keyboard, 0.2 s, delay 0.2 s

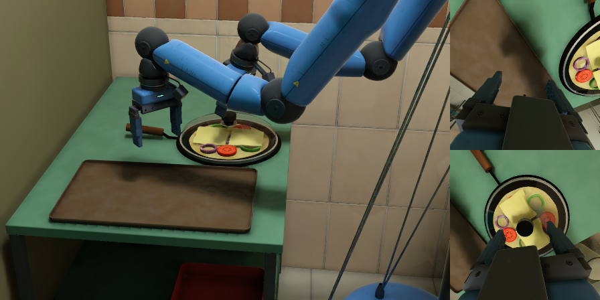R 15 675 1564, -24 96 14, 51 0 86, 89. L -160 671 1377, 0 100 0, 81 0 59, 94. Base. Camera 786, 0 46 89, 100 0 0

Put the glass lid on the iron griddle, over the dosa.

R> d27 r21 s2 z5
